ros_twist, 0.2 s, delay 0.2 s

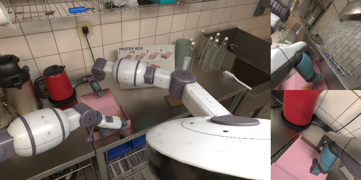R 923 12 948, -20 -3 -98, 97 9 -20, 31, tips 24 24 133, 24 97 136, 9 54 93. L 602 31 944, 26 -4 -97, 15 99 0, 74, tips 23 -11 153, 30 -105 155, 7 -106 154. Base. Camera 75 191 1700, 67 -37 -64, -46 -89 3

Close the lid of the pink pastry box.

right_twist: {linear: {x: -0.111, y: -0.002, z: 0.110}, angular: {x: 0.00, y: 0.00, z: 0.00}}
right_gripper: {position: 0.014}
right_thumb: {thumb_x: 0.000, thumb_y: 0.000, thumb_z: 0.000}
right_index: {index_x: 0.000, index_y: -0.005, index_z: -0.001}
right_middle: {middle_x: 0.000, middle_y: 0.000, middle_z: 0.000}
left_twist: {linear: {x: 0.000, y: 0.000, z: 0.000}, angular: {x: 0.00, y: 0.00, z: 0.00}}
left_gripper: {position: 0.075}
left_thumb: {thumb_x: 0.000, thumb_y: 0.000, thumb_z: 0.000}
left_index: {index_x: 0.000, index_y: 0.000, index_z: 0.000}
left_middle: {middle_x: 0.000, middle_y: 0.000, middle_z: 0.000}
cmd_vel: {linear: {x: 0.000, y: 0.000}, angular: {z: 0.00}}
